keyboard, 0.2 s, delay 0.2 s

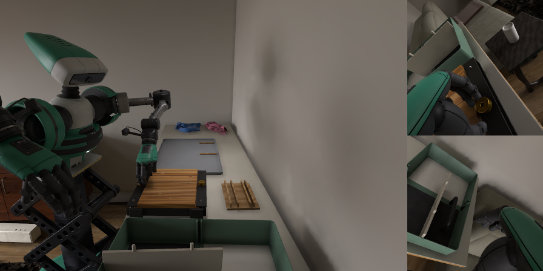R -297 270 419, 0 100 0, 98 1 -19, 96, tips 15 -12 123, 21 106 124, 4 106 125, -13 107 122, -28 104 102. L -230 456 869, 1 100 -1, 1 1 100, 31, tips 13 -26 124, 24 -74 126, 7 -70 125, -10 -40 66, -21 -38 59. Base. Camera 566, 0 30 95, 100 0 0

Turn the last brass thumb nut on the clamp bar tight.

L> a14 s2 x3 index 0 1 0
